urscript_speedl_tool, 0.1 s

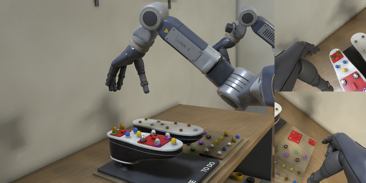R 308 178 1145, 0 100 0, -77 0 64, 72, tips 15 -12 123, 15 106 124, 6 44 74, -10 40 66, -22 39 60. L -30 170 873, 0 100 0, 77 0 -64, 96, tips 15 12 123, 21 -106 124, 4 -106 125, -13 -107 122, -28 -104 102. Base. Camera 482, -1 20 98, 100 6 0

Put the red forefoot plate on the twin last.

speedl(in_tool([0.104, 0.178, 0.107, 0.00, 0.09, -0.09]), a=5) # right
rq_move(65) # right
set_thumb([0.000, 0.000, 0.000]) # right
set_index([0.000, 0.000, 0.000]) # right
set_middle([0.000, 0.000, 0.000]) # right
set_ring([0.000, 0.000, 0.000]) # right
set_little([0.000, 0.000, 0.000]) # right
speedl(in_tool([0.000, 0.000, 0.000, 0.00, 0.00, 0.00]), a=5) # left
rq_move(0) # left
set_thumb([0.000, 0.000, 0.000]) # left
set_index([0.000, 0.000, 0.000]) # left
set_middle([0.000, 0.000, 0.000]) # left
set_ring([0.000, 0.000, 0.000]) # left
set_little([0.000, 0.000, 0.000]) # left
set_base([0.000, 0.000, 0.00])
